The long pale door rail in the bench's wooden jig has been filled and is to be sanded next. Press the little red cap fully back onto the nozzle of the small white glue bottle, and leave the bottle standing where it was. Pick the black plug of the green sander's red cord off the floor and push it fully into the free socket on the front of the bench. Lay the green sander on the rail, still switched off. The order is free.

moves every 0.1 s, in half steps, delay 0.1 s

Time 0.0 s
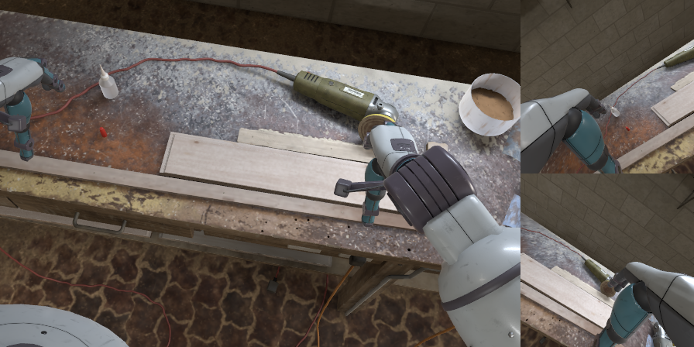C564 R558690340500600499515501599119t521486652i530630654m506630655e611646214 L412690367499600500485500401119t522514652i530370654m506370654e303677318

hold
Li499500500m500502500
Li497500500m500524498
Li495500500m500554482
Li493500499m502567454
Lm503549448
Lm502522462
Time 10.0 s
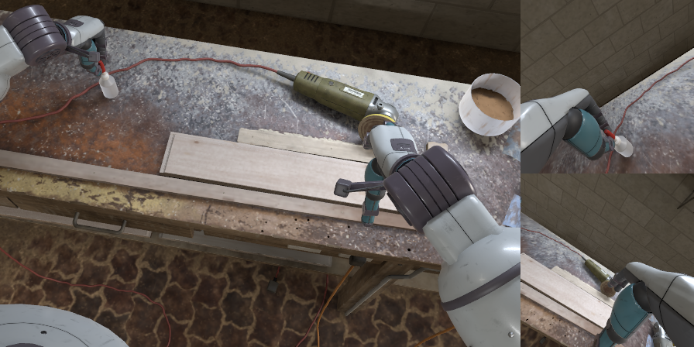C564 R558690340500600499515501599119t521486652i530630654m506630655e611646214 L418733429500600500485500401000t522456653i524429655m508445583e321696336

hold
Lt500498500i500502500
Lt500499500i500500501
Lt500501500i500499500
hold
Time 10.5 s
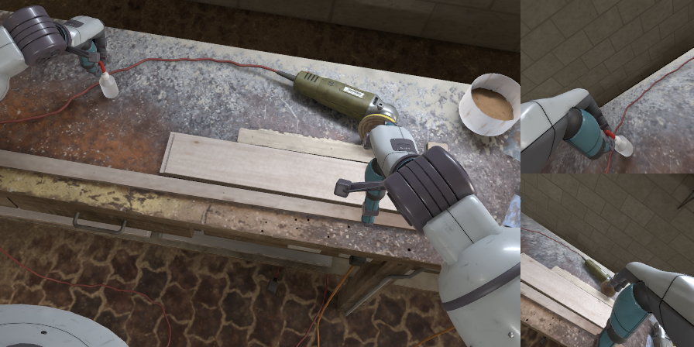C564 R558690340500600499515501599119t521486652i530630654m506630655e611646214 L418733429500600500485500401000t521457653i524428656m508445583e321696336

Lt500502500i500499499
Li500498500
Lt500505500i499495500m500500501
Lt500507500i499491500m500500503
Lm500499504
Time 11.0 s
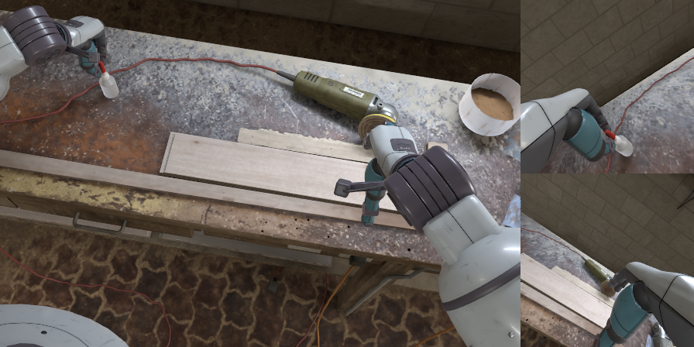C564 R558690340500600499515501599119t521486652i530630654m506630655e611646214 L417733429500600500485500401005t521461653i524425655m508445584e321696336

Lm500499504
Lm500500503
Lm500500503
L500496500
L500488500m500500502
L500478500m500500502
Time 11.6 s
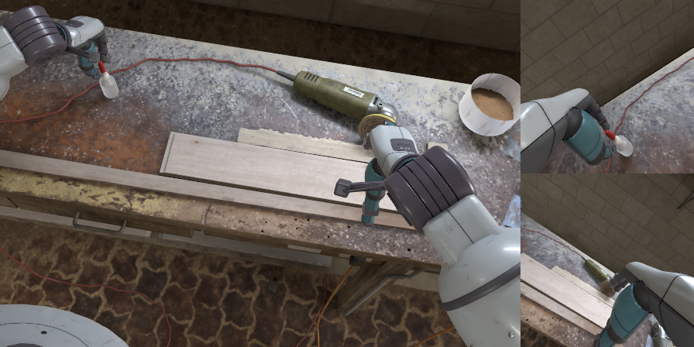C564 R558690340500600499515501599119t521486652i530630654m506630655e611646214 L418733429500600500485500401013t521465653i523418655m509444590e321696336

L500470500501502502500
L500470496m500501502
L499472492
L498480484
L496488476
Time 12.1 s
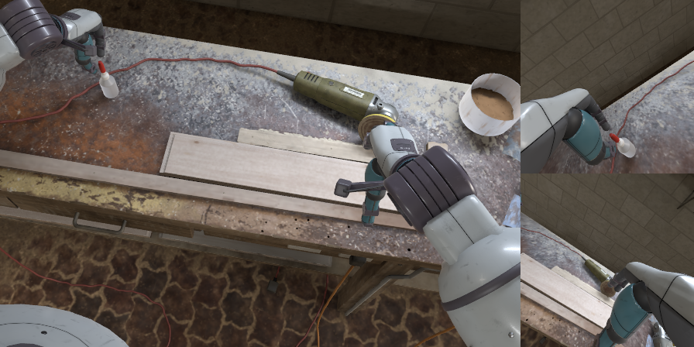C564 R558690340500600499515501599119t521486652i530630654m506630655e611646214 L417726428499600501484500401013t521465653i523418655m509445593e321693336

L496498474
L496502480
L497504488
hold
hold
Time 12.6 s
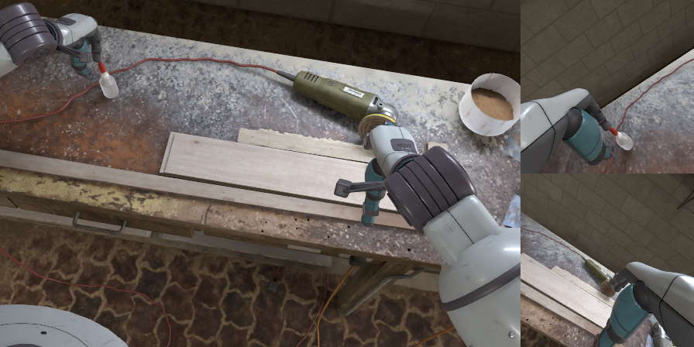C564 R558690340500600499515501599119t521486652i530630654m506630655e611646214 L417725423500600501484501401013t521465653i523418655m509446593e318693334

hold
hold
hold
Li499501500
hold
L504502498
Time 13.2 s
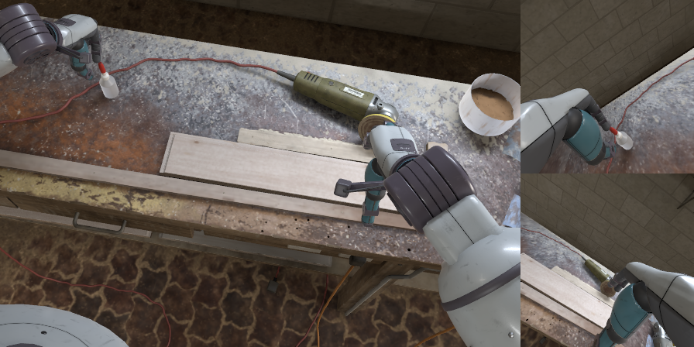C564 R558690340500600499515501599119t521486652i530630654m506630655e611646214 L417725423500600501484500401013t521465653i523418655m509446593e318693334

L506502500
L506502500i500500499
hold
hold
hold
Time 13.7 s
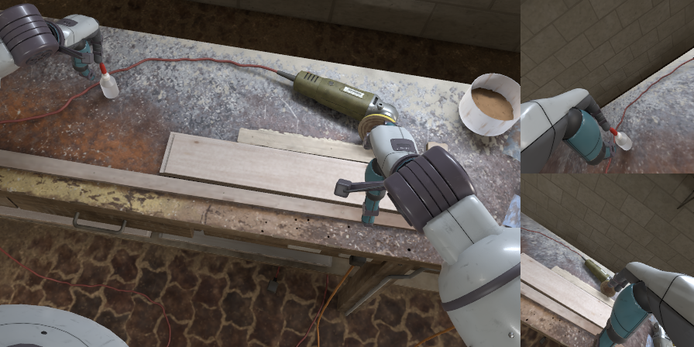C564 R558690340500600499515501599119t521486652i530630654m506630655e611646214 L417725423499600501484501401012t521465653i523419654m509446593e319693334

hold
L500506500
L500510500i499499501
L499516498
L499522498
L500526500
L498532501
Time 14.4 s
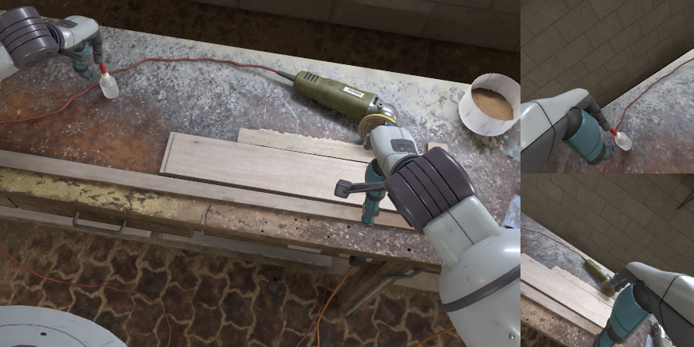C564 R558689339500600499515501599119t521486652i530630654m506630655e611646214 L417726423500600502484502401012t521465653i523419655m509446593e318694334

L498538501
L498540501i499498501
L500540500
L500540500492500501500
Li499497501
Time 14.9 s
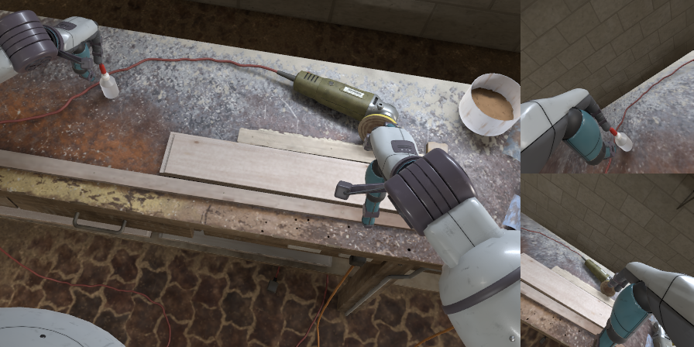C564 R558689339500600500515500599119t521486652i530630654m506630655e611646214 L417726423500600504484504401012t521465653i523420654m509446593e318695333

hold
Lt500501500i499496501
L502528499t500504500i498492501
L503512501t500508500i498487501
L503492501t500510500i497483501
L501470497t500511500i497481500
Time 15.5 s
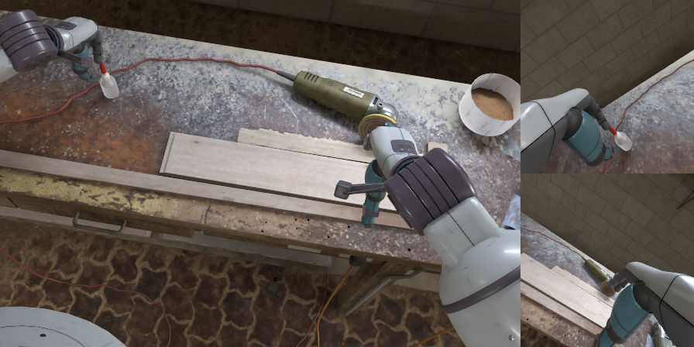C564 R558689339500600499515501599119t521486652i530630654m506630655e611646214 L417726423500600503485503401018t521469653i522415655m509446593e318695334

L503440492t500511500i498482499e510470509
L508412488t500512500i500492499e510460509
L534420493498502494500t500512500i501496500e523466519
L568454503493506488500t500512500i501497500
L593490512489508483500t501512500i501493500
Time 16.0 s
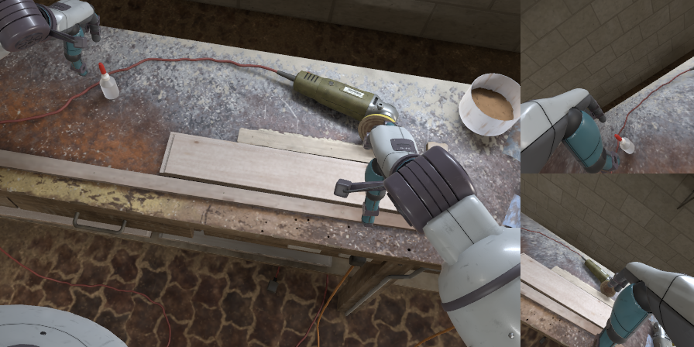C564 R558689339500600499515501599119t521486652i530630654m506630655e611646214 L420711421502600500484501401046t521486653i521393655m509446593e321688336

L606500517490506480500t500510500i500492500
L609502514492506480500e564510541
L611502513492506480500t500503500e565510538
L611502513492508480500e566514536
L612506515491508478500e571518536
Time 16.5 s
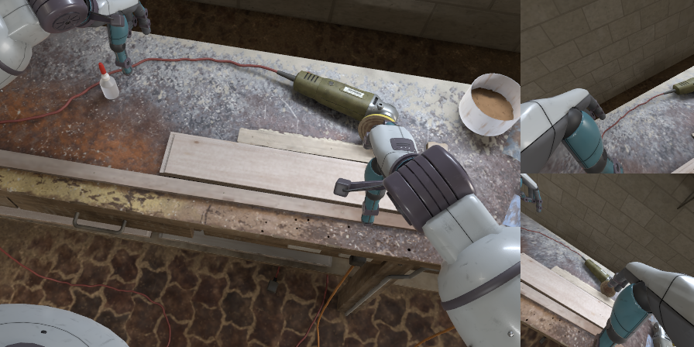C564 R558689340500600499515501599119t521486652i530630654m506630655e611646214 L447709424517598491478495403064t521500653i521384655m509446593e337690347

L610504516493506477500
L610504516493506477500
L609502514492506480500
L611502513492506480500e577518525
L612504515491506478500e578518522
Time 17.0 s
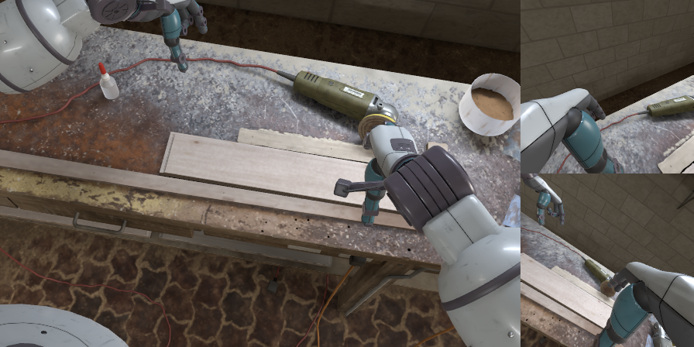C564 R558689340500600499515501599119t521486652i530630654m506630655e611646214 L476710428534592481470491405065t521500653i521384655m509446593e356695356

L610506516493506477500e582522521
L610506516494506479500e585524517
L610504516494506479500e588522514
L612504515491506478500e593522510
L612504515491506478500e595520506
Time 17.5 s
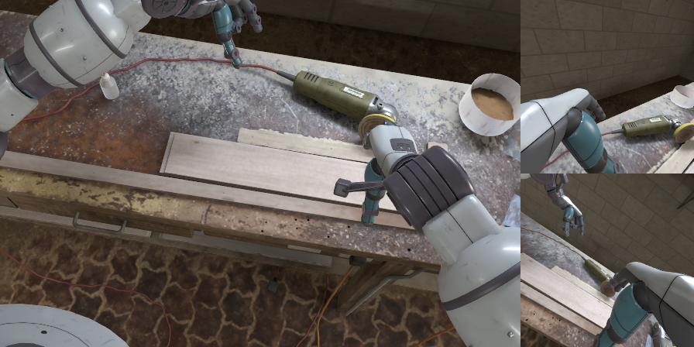C564 R558690340500600499515501599119t521486652i530630654m506630655e611646214 L505711431548583472463490408065t521500653i521384655m509446593e379700361

L610506516492506480500e598520501
L607508514494506479500e600518500
L600520507495504483500e589520496
L588538499498500490500e572524492
L576552491500498494500e557526492
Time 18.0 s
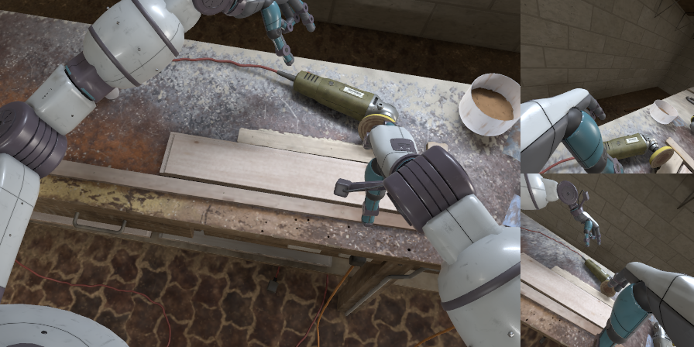C564 R558690340500600499515501599119t521486652i530630654m506630655e611646214 L533713434559571462455490411065t521500653i521384655m509446593e404704361

L568562487
L566566486
L567566484
L559558485
L545544488
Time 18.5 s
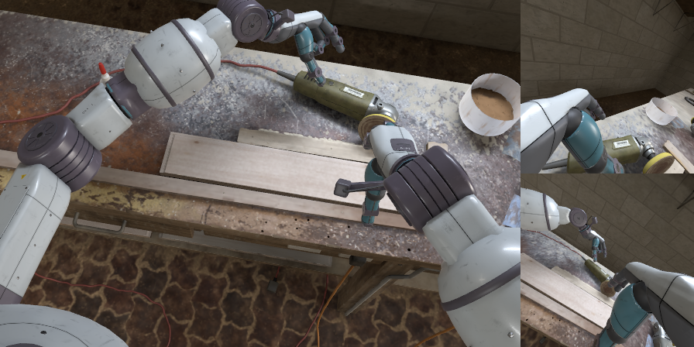C564 R558690340500600499515501599119t521486652i530630654m506630655e611646214 L552728431561569462455490411065t521500653i521384655m509446593e418711358

L526526494
L512512497
hold
hold
hold
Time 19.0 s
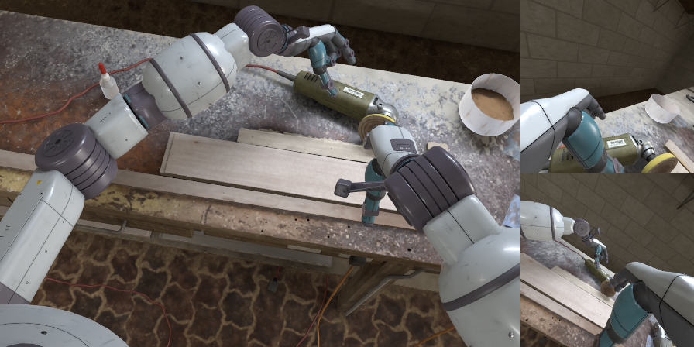C564 R558690340500600499515501599119t521486652i530630654m506630655e611646214 L559734429561569462455491411065t521500653i521384655m509446593e424713357

Li501499500m500500501
L500498500t500504500i503495500m499498516
Lt500509500i506490500m498484541
Lt500512499i507489499m497447556
Lt500510498i506492499m498436543
Lm499444520
